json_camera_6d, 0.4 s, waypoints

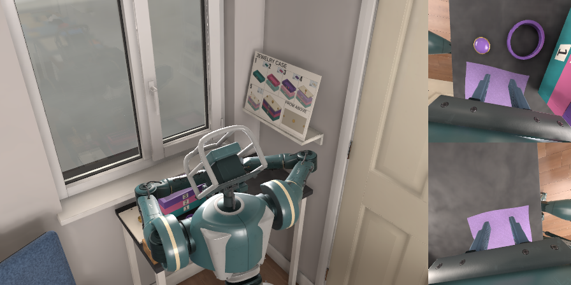R 107 277 1834, 3 86 52, 52 43 -74, 41. L -5 314 1785, 1 86 52, -52 -44 73, 40. Base. Camera 1240, -2 -85 -52
{"right": {"position": [0.107, 0.277, 1.834], "rotation": [0.852, -0.290, 0.436, 0.523, 0.428, -0.737], "gripper": 0.041}, "left": {"position": [-0.005, 0.314, 1.785], "rotation": [-0.854, 0.277, -0.441, -0.520, -0.437, 0.734], "gripper": 0.040}, "base": [0.000, 0.000, 0.000]}

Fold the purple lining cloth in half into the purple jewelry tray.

{"right": {"position": [0.108, 0.278, 1.835], "rotation": [0.852, -0.291, 0.435, 0.523, 0.428, -0.737], "gripper": 0.041}, "left": {"position": [-0.004, 0.315, 1.786], "rotation": [-0.854, 0.278, -0.439, -0.520, -0.438, 0.734], "gripper": 0.040}, "base": [0.000, 0.000, 0.000]}
